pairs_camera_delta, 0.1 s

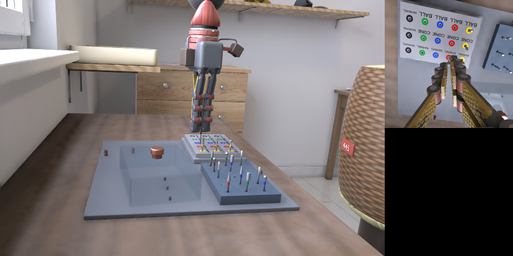R 15 -11 727, -5 97 24, 40 24 -88, 5. Camera 251, 6 -97 -24

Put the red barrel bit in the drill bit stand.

position x=-1 y=+3 z=+0 grip=-5
